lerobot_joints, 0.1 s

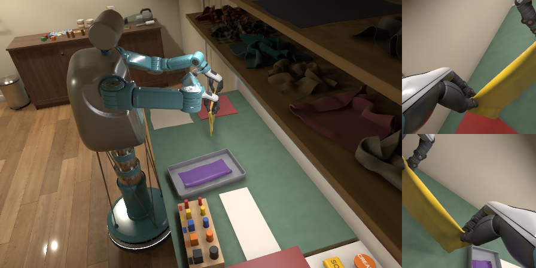R joints 87 21 -99 102 44 -88 104, 508 -69 194, 0 0 -100, 96 -30 1, 1, tips 14 35 125, 21 51 126, 5 52 126. L joints 58 24 -48 81 44 -69 12, 602 126 195, 0 0 -100, -89 46 0, 0, tips 15 -34 125, 22 -50 126, 6 -50 125. Torso joints 366. Base. Camera 117 -1312 1033, 20 77 -60, 95 -29 -6
{"right_j1.pos": 87.2, "right_j2.pos": 20.5, "right_j3.pos": -99.4, "right_j4.pos": 101.6, "right_j5.pos": 43.8, "right_j6.pos": -87.7, "right_j7.pos": 103.9, "right_grip.pos": 1, "right_thumb_x.pos": 13.7, "right_thumb_y.pos": 35.4, "right_thumb_z.pos": 125.5, "right_index_x.pos": 20.5, "right_index_y.pos": 50.6, "right_index_z.pos": 125.7, "right_middle_x.pos": 5.1, "right_middle_y.pos": 51.6, "right_middle_z.pos": 125.6, "left_j1.pos": 58.1, "left_j2.pos": 23.6, "left_j3.pos": -47.7, "left_j4.pos": 80.9, "left_j5.pos": 44.1, "left_j6.pos": -69.4, "left_j7.pos": 12.1, "left_grip.pos": 0, "left_thumb_x.pos": 15.4, "left_thumb_y.pos": -34.4, "left_thumb_z.pos": 125.1, "left_index_x.pos": 22.0, "left_index_y.pos": -49.8, "left_index_z.pos": 125.5, "left_middle_x.pos": 5.7, "left_middle_y.pos": -49.8, "left_middle_z.pos": 124.9, "t1.pos": 366.5, "forward.pos": 0.0, "left.pos": 0.0, "turn_left.pos": 0.0}

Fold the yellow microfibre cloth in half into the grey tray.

{"right_j1.pos": 87.3, "right_j2.pos": 16.5, "right_j3.pos": -99.4, "right_j4.pos": 101.2, "right_j5.pos": 45.3, "right_j6.pos": -92.8, "right_j7.pos": 110.2, "right_grip.pos": 0, "right_thumb_x.pos": 18.7, "right_thumb_y.pos": 67.2, "right_thumb_z.pos": 111.7, "right_index_x.pos": 19.2, "right_index_y.pos": 30.7, "right_index_z.pos": 116.8, "right_middle_x.pos": 4.9, "right_middle_y.pos": 43.0, "right_middle_z.pos": 120.7, "left_j1.pos": 59.4, "left_j2.pos": 24.0, "left_j3.pos": -47.3, "left_j4.pos": 77.6, "left_j5.pos": 50.0, "left_j6.pos": -68.0, "left_j7.pos": 3.0, "left_grip.pos": 0, "left_thumb_x.pos": 17.9, "left_thumb_y.pos": -64.9, "left_thumb_z.pos": 112.5, "left_index_x.pos": 18.5, "left_index_y.pos": -30.1, "left_index_z.pos": 116.5, "left_middle_x.pos": 5.3, "left_middle_y.pos": -42.1, "left_middle_z.pos": 120.6, "t1.pos": 366.1, "forward.pos": -0.1, "left.pos": 0.0, "turn_left.pos": 0.0}
